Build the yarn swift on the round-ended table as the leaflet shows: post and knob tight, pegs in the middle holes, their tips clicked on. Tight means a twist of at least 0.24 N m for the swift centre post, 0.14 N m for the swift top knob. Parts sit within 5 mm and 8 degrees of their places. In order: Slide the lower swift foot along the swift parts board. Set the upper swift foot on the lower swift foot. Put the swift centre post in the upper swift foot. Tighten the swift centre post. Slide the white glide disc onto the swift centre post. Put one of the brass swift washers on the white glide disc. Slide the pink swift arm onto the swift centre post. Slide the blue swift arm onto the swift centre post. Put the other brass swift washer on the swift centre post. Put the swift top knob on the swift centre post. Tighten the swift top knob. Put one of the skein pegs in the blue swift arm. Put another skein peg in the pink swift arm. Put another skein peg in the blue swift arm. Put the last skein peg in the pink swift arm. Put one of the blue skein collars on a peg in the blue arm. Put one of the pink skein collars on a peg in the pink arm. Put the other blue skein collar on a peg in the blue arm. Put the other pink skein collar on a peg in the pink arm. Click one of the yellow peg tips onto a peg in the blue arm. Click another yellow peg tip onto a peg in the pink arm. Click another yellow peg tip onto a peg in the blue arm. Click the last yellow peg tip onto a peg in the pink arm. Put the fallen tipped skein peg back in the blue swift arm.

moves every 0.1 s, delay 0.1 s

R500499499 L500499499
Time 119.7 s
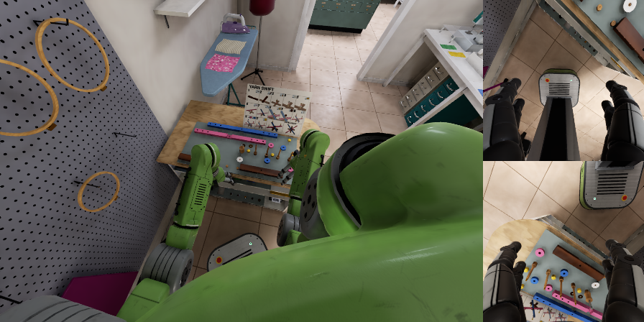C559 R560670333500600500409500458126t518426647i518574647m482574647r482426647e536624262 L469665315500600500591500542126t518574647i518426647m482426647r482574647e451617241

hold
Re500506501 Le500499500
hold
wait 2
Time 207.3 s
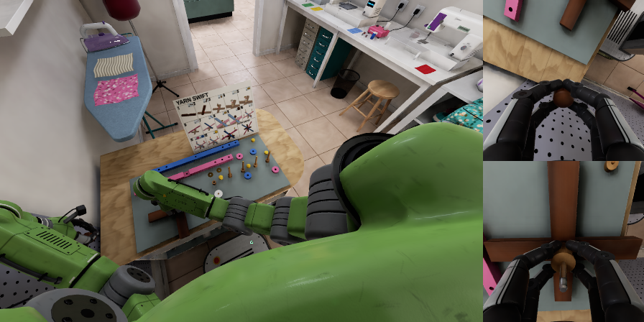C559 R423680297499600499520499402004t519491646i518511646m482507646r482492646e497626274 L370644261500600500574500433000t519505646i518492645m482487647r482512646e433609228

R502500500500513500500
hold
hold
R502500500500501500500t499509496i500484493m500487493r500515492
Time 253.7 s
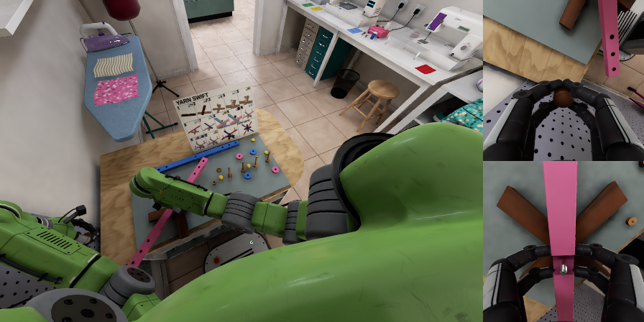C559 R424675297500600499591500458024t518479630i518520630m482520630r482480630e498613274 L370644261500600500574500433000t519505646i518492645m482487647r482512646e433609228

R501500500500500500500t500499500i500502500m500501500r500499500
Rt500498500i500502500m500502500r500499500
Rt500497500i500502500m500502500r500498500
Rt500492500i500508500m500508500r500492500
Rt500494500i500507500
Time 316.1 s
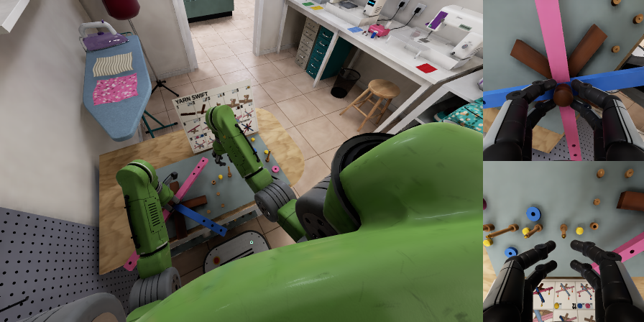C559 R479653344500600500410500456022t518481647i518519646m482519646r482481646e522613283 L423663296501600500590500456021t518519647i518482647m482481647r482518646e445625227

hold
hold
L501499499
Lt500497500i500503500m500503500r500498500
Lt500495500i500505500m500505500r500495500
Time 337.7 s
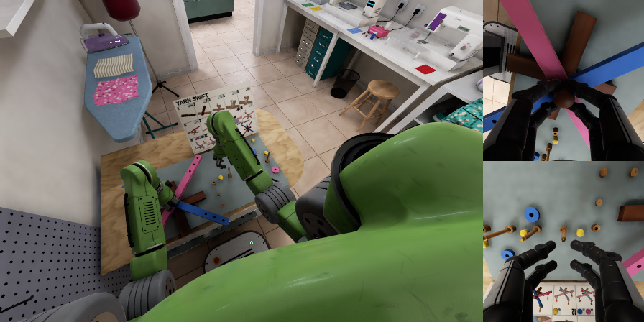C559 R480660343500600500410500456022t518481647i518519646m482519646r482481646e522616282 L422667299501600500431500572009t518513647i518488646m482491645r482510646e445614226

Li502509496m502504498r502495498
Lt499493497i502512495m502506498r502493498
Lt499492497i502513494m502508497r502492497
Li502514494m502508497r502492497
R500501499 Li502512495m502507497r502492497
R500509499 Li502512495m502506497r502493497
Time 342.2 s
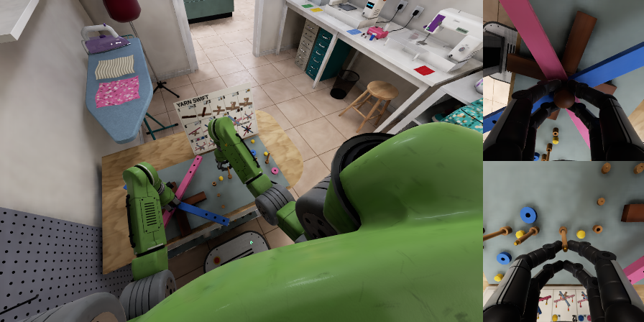C559 R479666343500600500410500456004t518493646i518513646m482504646r482494646e523618282 L422671299501600500431501573008t518513646i518489646m482491645r482509646e445615226

R501491500e500491500 L500499499i503513494m504507497r503492497e500494500
Li503512495m504507497r503493498
Li503512495m504507497r503493497
Li503512495m504507497r503493497
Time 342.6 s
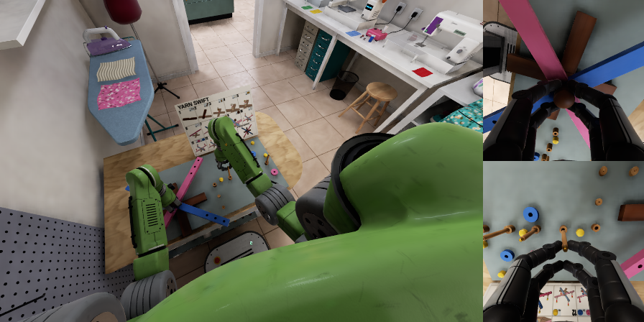C559 R479666344500600500410500456004t518493646i518513646m482504646r482494646e523618282 L422673299501600500431500573007t518513646i518489646m482491645r482509646e445616225

Lt499493497i503512495m504507497r503493497
Li503511495m504507497r503493497
R500497495 Li503510496m504506498r503494498
R498492485 Lt500495498i502508497m503503499r502496499
R495487472 Li502508497m503504499r502496499
R492485458 Li502508497m503504498r502496498
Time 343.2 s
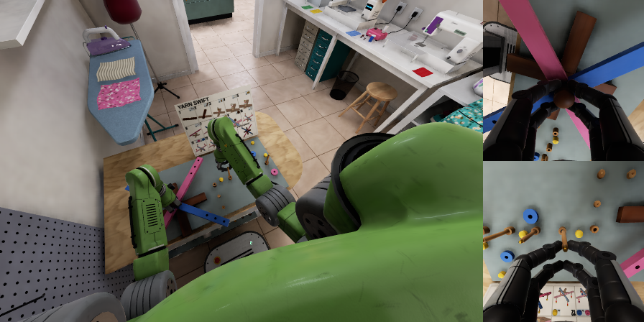C559 R478664340500600500410500456004t518493646i518513646m482504646r482494646e524618278 L422673298501600500431500573008t518513646i518489646m482491645r482509646e445616225

R491485449 Li502508497m503504498r502496498
R490486445 Li502508497m503504498r502496498
R489487444 Li502509496m503505498r502494498
R489487443e516491480 Lt499493498i503511496m503506498r502493498
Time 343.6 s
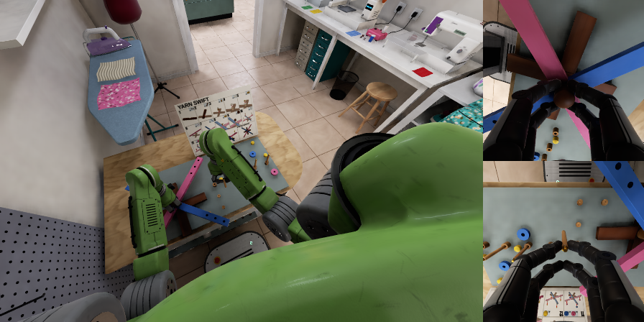C559 R474658319500600501410500456004t518493646i518512646m482504646r482494646e530617268 L422673299501600500431500573008t519513646i518489646m482491645r482510646e445616226

R490487444 Lt499492497i503512495m503508497r502491497
R490488445 Li503512495m503507497r502492497
R491492450 Lt499494498i503510496m503506498r502494498
R493495462 Lt499495498i503509496m503505498r502495498
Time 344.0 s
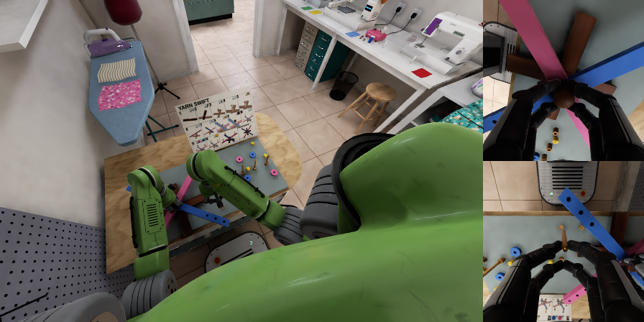C559 R470654297500600501410501456004t518493646i518512646m482504646r482494646e535616263 L421674299501600500431500573007t518512647i518489646m482491645r482509646e445616226

R496499475 Li502508497m503504499r502496499
R498500486 Lt500497498i502505498m502501499r501498499
R499500493 Li502505498m502501499r501498499
Lt500497499i502505498m502501499r501498499
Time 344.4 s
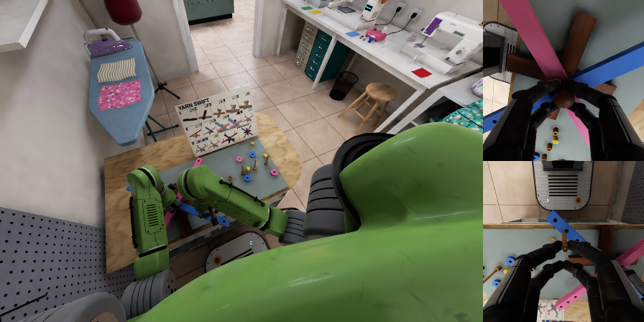C559 R469653287500600500410500456004t518493646i518512646m482504646r482494646e537616262 L422674299501600500431500573009t519513646i518489646m482490645r482510646e445616226

R500500499 Lt499496499i502507497m502503499r502496499
Lt499494498i502510496m502506498r502493498
Li502510496m502505498r502494498
R500501499500500501500 Lt499495498i502508497m502504499r502495498
R498504500500500502500e502502499 Li502507497m502503499r502496498
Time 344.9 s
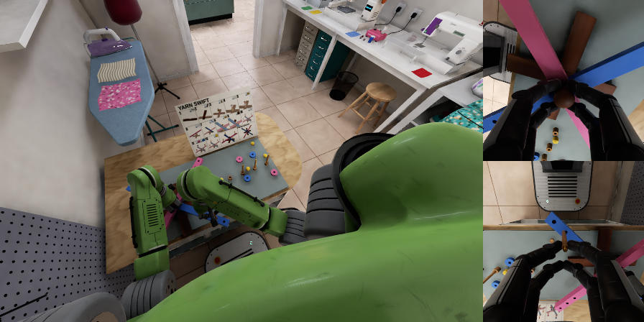C559 R468654287500600500410500456004t518493646i518512646m482504646r482494646e537616262 L422674299501600500431500573008t518513647i518489646m482491645r482509646e445616226

R497506501500500502500e501502500 Lt500496498i502507497m502503499r502496498e500504500
Li502506498m502503499r502497499
Li502507498m502503499r502496499
Lt499495498i502509496m503504498r502495498
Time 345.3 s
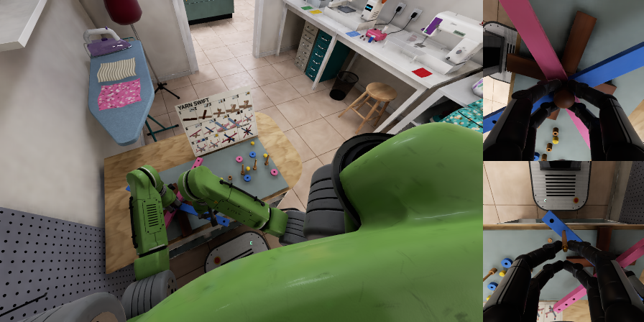C559 R467655288498600500410498456004t518493646i518512646m482504646r482494646e537616262 L422674299501600500431500573008t519513646i518489646m482491645r482510646e445617226

Li502509496m503504498r502494498
R500500499 Li502508496m503504498r502495498
R500501499 Li502508497m503505498r502494498
R500502499 Lt499494498i502509497m503505498r502494498
R501503499 Li503509496m503505498r502494497
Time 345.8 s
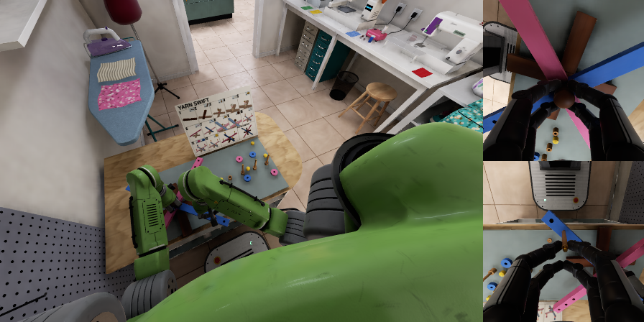C559 R467655287498600500410498456004t518493646i518512646m482504646r482494646e537617262 L422674299501600500431500573008t518513646i518489646m482491645r482509646e445617226

R501504499 Li503509496m503505498r502494498
R500504499 Li503509497m503505498r502494498
R500504500 Li503508497m503505498r502495498
R500505500 Lt500495498i502508497m503504498r502495498
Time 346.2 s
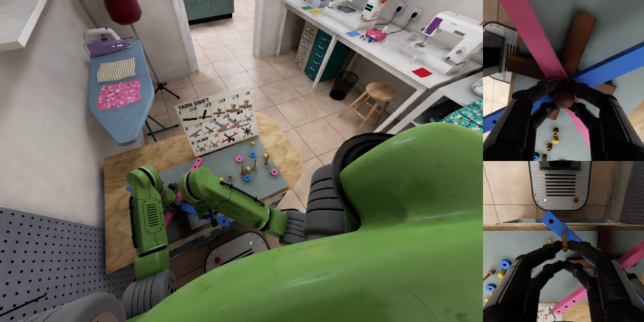C559 R467657288498600500410498456004t518493646i518512646m482504646r482494646e537618262 L422674299501600500431500573008t518513646i518489646m482491645r482509646e445617226

R500506499 Li502508497m503504499r502495498
R500505499 Li502508497m503504499r502495498
R501504499 Li502508497m503504498r502496498
R500502499 Li502507497m503504498r502496498
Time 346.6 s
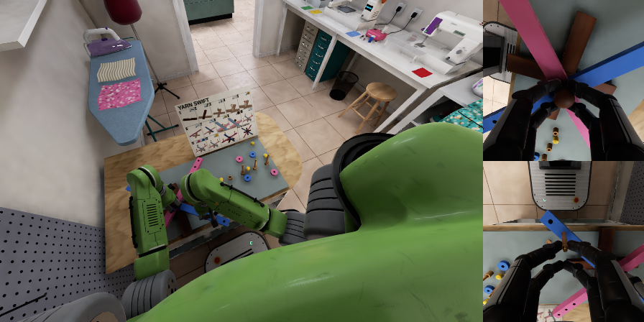C559 R467660288498600500410498456004t518493646i518512646m482504646r482494646e537619262 L422674299501600500431500573008t519513646i518489646m482491645r482510646e445617226

Li502508497m503504498r502495498
Lt499494498i503509496m503505498r502494498
Lt499493497i503511495m503507497r502492497
Rt500507497i500488495m500490495r500510495 Li503511495m503507497r503492497
Rt500502499i500497499m500498499r500502499 Li503511495m503507497r503492497
Rt500499500i500501500m500501500r500499500 Li503511495m503507497r503492497
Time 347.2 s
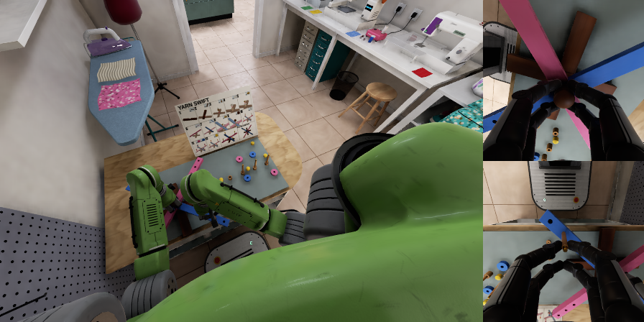C559 R467660287498600500410498456005t518492647i518513646m482505646r482493646e537619262 L422674299501600500431500573007t518512646i518489646m482491645r482509646e445617226

Rt500499500i500501500m500501500r500499500 Li503511495m503508497r503492497
Rt500498500i500502500m500502500r500498500 Lt499493497i503511495m503508497r503492497
Rt500498500i500502500m500502500r500498500 Li503511495m503508497r503492497
Rt500493500i500507500m500509500r500493500 Li503511495m503508497r503492497
Rt500491500i500509500m500512500r500490500 Li503511496m503507497r503492497
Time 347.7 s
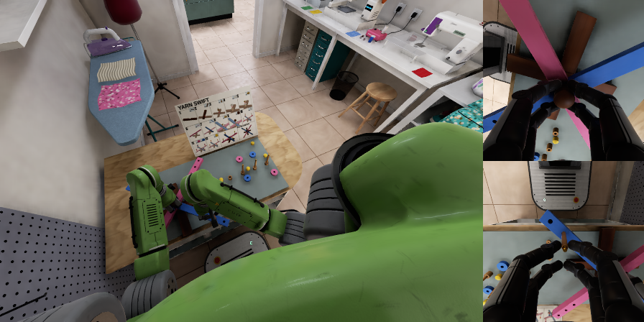C559 R467660287498600500410498456011t518489647i518516647m482508646r482490646e537619262 L422674299501600500431500573007t518512646i518489646m482491645r482509646e445617226

Ri500506500 Li503511496m503507497r503492497
Ri500501500m500506500 Li503511496m504507497r503492497
Ri500498500r500497500 Li503511495m504507497r503492497
R501493500i500497500r500499500 Li503510495m504507497r503493497
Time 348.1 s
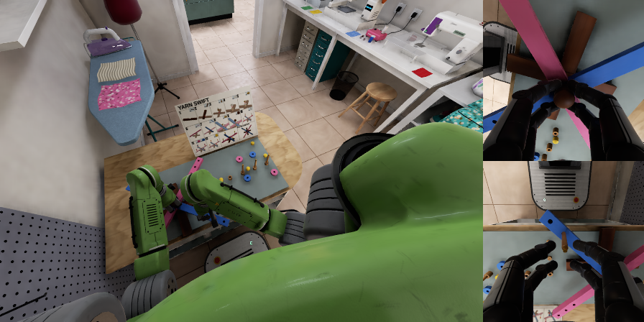C559 R467660287498600500410498456025t518481647i518522647m482519646r482481646e537619262 L422674299501600500431500573007t518512646i518489646m482491645r482509646e445617226

R501481500 Li503510495m503507497r503493497
R505477508500499500500 Lt499494498i503510496m503507497r503493498
R512484524500497500500i500499500 Li503511496m504507497r503493498
R518495538500495500500 Lt499493497i503511496m504507497r503492497
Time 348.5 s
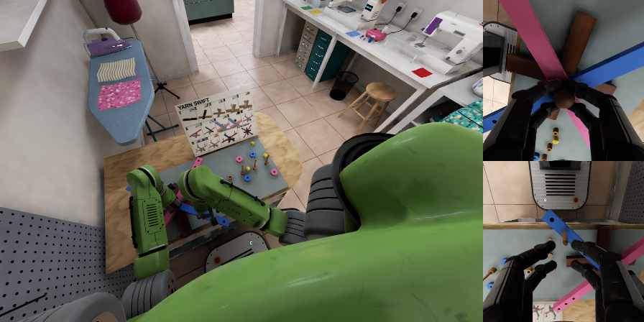C559 R468653290498600500411498455023t518481647i518520647m482519646r482481646e537615262 L422674299501600500431500573007t518513646i518489646m482491645r482509646e445617226

R521504545500495499500 Lt499493497i503510496m504507497r503493497
R522510548501495499500 Lt500496499i502506498m502503499r502496499
R522512549501494499500 Li502506498m502502499r502496499
R523512550501494499500 Li502506498m502502499r502497499
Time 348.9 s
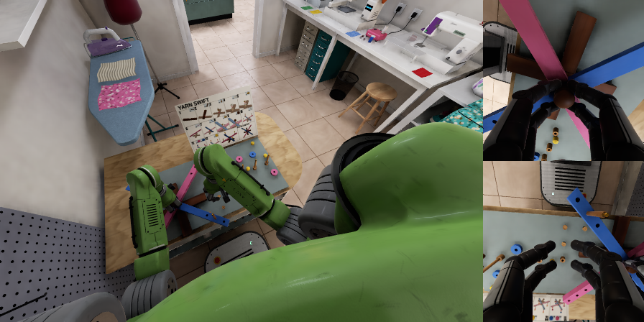C559 R477655309498600499414498448023t518481647i518519647m482519646r482481646e535614264 L421674299501600500431500573008t519513647i518489646m482491645r482510646e445617226

R523511550501494500500 Li502506497m502502499r502497498
R523511549502494500500 Lt499497499i502505498m502502500r502497499
R523512549502494499500e491500520 Li502505498m502502500r502497499
R522512548502494499500e491499523 Li502505498m502502499r502497499
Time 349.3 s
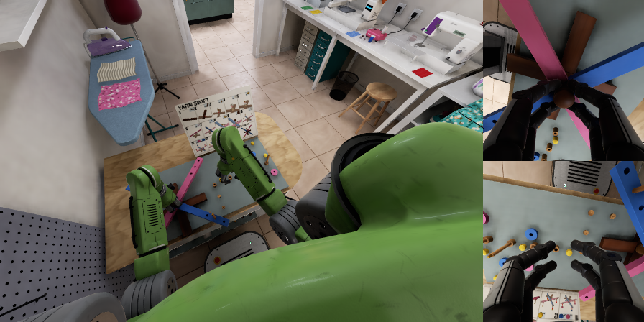C559 R486660330499600499419498441023t518481647i518519646m482519646r482481646e530615271 L421674299501600500431500573008t519513647i518488646m482490646r482510646e445617226

R520512545502495499500e492500525 Li502505498m502502499r502497499
R517511537502496500500e494501522 Li502505498m502501499r501498499
R513510527501496500500 Li502505498m502501499r501498499
R507507516 Li502505498m502501499r501498499
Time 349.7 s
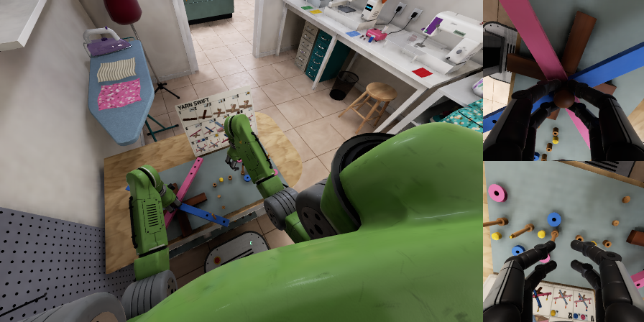C559 R494665347499600499424499435023t518481647i518519646m482519646r482481646e528614280 L422673298501600500431500573009t518513647i518488646m482490645r482510646e445617225

R503504507 Li502505498m502502499r501497499
R501501502 Li502506498m502502499r501497499
R501501500 Li502506498m502502499r501497499
Li502505498m502502499r502497499
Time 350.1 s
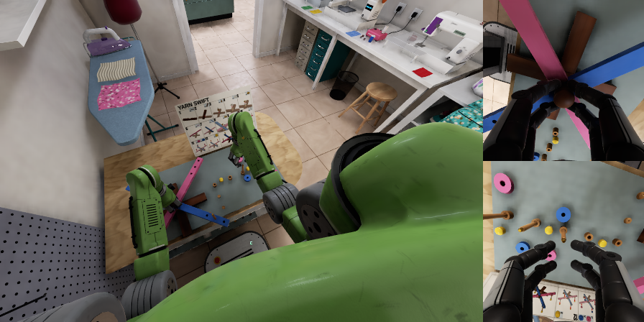C559 R496667351499600499425499434023t518481647i518519646m482519646r482481646e528615282 L422673299501600500431500573009t518513647i518488646m482490645r482510646e445617225

Li502505498m502502499r502497499
R500499499 Li502505498m502502500r502497499
R500504499501500499500 Li502505498m502502500r502497499
R499513498 Li502506498m502502499r501497499
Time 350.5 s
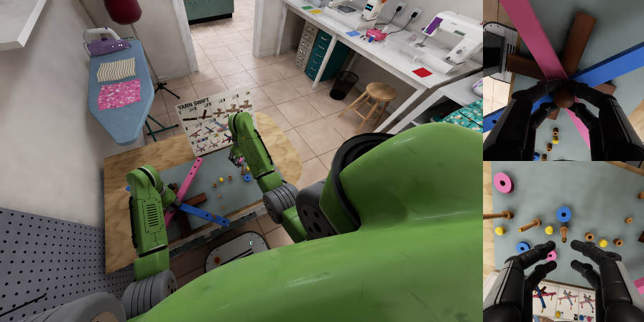C559 R496668351500600500425500434023t518481647i518519646m482519646r482481646e528615281 L422673299501600500431500573009t518513647i518488646m482490645r482510646e445617225

R499519498 Li502505498m502502499r501497499
R500517498 Li502505498m502502499r501497499
R500511499 Li502505498m502502499r501497499
R500506499 Li502506498m502502499r501497499
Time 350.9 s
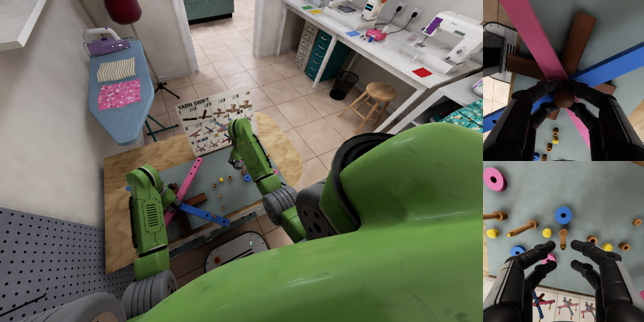C559 R495675350500600500425500434023t518481647i518519646m482519646r482481646e528618281 L422673298501600500431500573009t518513647i518488646m482490645r482510646e445617225

Li502505498m502502499r501497499
Li502505498m502502499r501497499
Li502505498m502502499r501497499
Li502505498m502502500r501497499
Li502505498m502502500r501497499
Rt500506499i500495500m500496500r500504500 Li502505498m502502499r501497499
Li502505498m502502499r501497499
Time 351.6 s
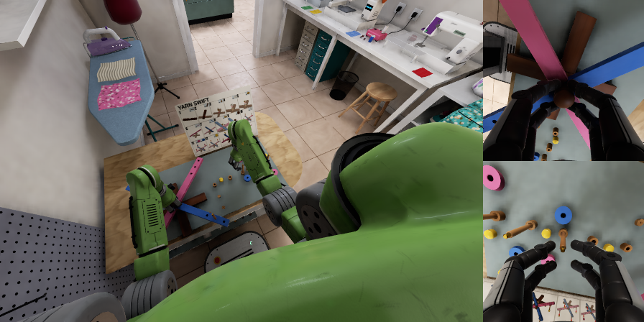C559 R495675350500600500425500434020t518482647i518518647m482519646r482481646e528618281 L422673299501600500431500573009t518513647i518488646m482490645r482510646e445617225

Rt500505500i500495500m500496500 Li502505498m502502499r501497499
Rt500504500i500495500m500496500r500504500 Li502505498m502502499r501497499
Rt500504500i500495500m500496500r500504500 Li502505498m502502499r501497499
Rt500505500i500495500m500496500r500504500 Li502505498m502502499r501497499
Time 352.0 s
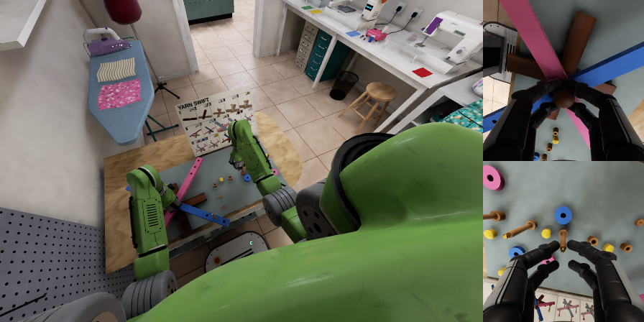C559 R495675350500600500425500434008t518488646i518512647m482514646r482486646e528618281 L422673299501600500431500573009t518513647i518488646m482490645r482510646e445617225

Rt500499500i500499500m500496500r500504500 Li502505498m502502499r501497499
Rm500496500r500504500 Li502505498m502502499r501497499
Ri500500499m500495500r500504500 Li502505498m502502499r501497499
Rm500495500r500504500 Li502505498m502502499r501497499
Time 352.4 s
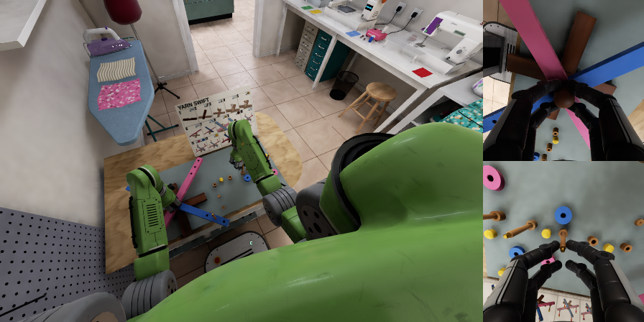C559 R495675350500600500425500434009t518487647i518512647m482509646r482491646e528618281 L422673299501600500431500573009t518513647i518488646m482490645r482510646e445617225

Rm500495500r500504500 Li502505498m502502499r501497499
Rm500499500r500502500 Li502505498m502502500r501497499
Rt500505498i500493497m500494497r500506497 Li502505498m502502500r501497499
Rt500509497i500486495m500488494r500512494 Li502505498m502502499r501497499
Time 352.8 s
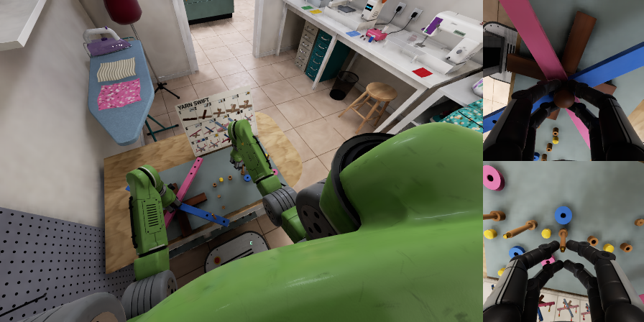C559 R495675350500600500425500434007t518488646i518511646m482506647r482493646e528618281 L422673299501600500431500573009t518513647i518488646m482490645r482510646e445617225

Rt501500500i500500501m500499499r500501499 Li502505498m502502499r501497499
R500493500t500503498i500495498m500493497r500507497 Li502505498m502502499r501497499
R499480500t500508497i500489495m500487494r500513495 Li502505498m502502499r501497499
R487473499500498500500t500511495i500485492m500483491r500516492 Li502505498m502502499r501497499
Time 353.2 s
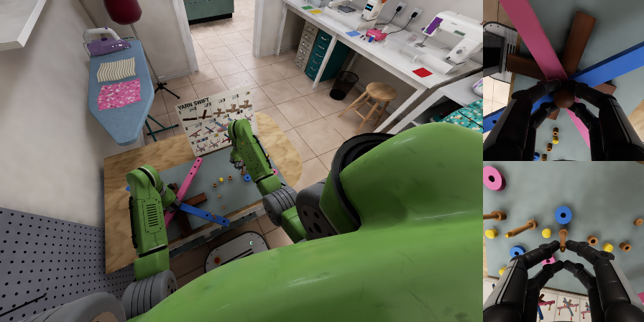C559 R495672350500600500425500434005t518488646i518510646m482505646r482494646e528617281 L422673298501600500431500573009t518513647i518488646m482490645r482510646e445617225

R468475498500496500500m500484492 Li502506498m502502499r501497499
R453479499500494500500i500486494m500484492 Li502505498m502502499r501497499
R447482499500493500500 Lt500496498i502505498m502502500r501497499
R445484499500492500500t500510496 Li502505498m502502500r501497499
